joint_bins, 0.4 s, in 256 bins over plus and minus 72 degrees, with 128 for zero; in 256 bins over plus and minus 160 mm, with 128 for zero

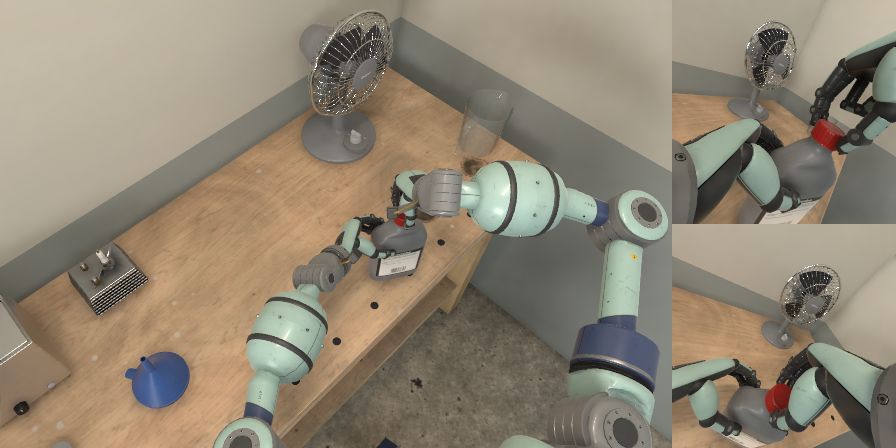R joints 105 71 -89 118 64 -94 78, 518 -380 225, 0 0 -100, 82 -57 0, 34, tips 15 21 125, 24 70 126, 6 70 126, -10 40 66. L joints 78 -13 -87 53 108 -26 34, 531 -355 139, -45 -72 -52, -85 53 0, 51, tips 15 -15 124, 21 -81 125, 4 -81 126, -13 -78 122. Torso joints 414. Camera 208 134 1043, 39 -40 -83, -70 -71 1

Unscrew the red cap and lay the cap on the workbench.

128 128 128 128 128 128 128 44 130 149 121 127 119 125 128 120 124 128 128 126 128 128 128 128 128 128 128 95 128 128 128 128 128 128 128 128 128 128 128 128 128
